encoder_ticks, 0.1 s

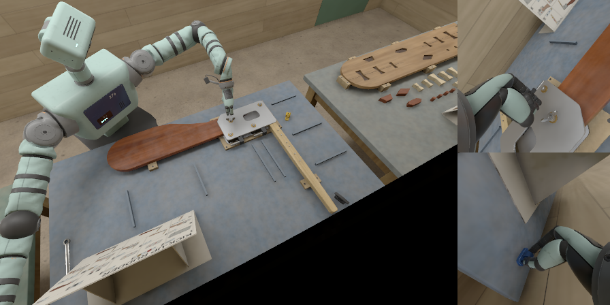R joints 55 61 12 28 99 -92 -77, 586 -631 20, 34 -26 -90, 61 79 0, 1, tips 13 28 105, 14 47 106, 5 36 62. L joints 57 93 -40 112 117 -62 13, 503 309 113, 0 0 -100, -78 62 0, 0, tips 17 -37 68, 14 -40 105, 5 -36 62. Torso joints 191. Base. Camera 897 -210 845, -32 41 -85, 82 58 -3
2675,2746,2188,2366,3174,1007,1173,1,13,28,105,14,47,106,5,36,62,2698,3109,1591,3320,3378,1337,2194,0,17,-37,68,14,-40,105,5,-36,62,191,0,0,2048

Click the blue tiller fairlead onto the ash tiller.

2675,2746,2188,2365,3174,1007,1173,0,13,38,102,15,37,102,6,36,60,2698,3109,1591,3320,3378,1337,2194,1,17,-37,68,14,-40,105,5,-36,63,191,0,0,2048
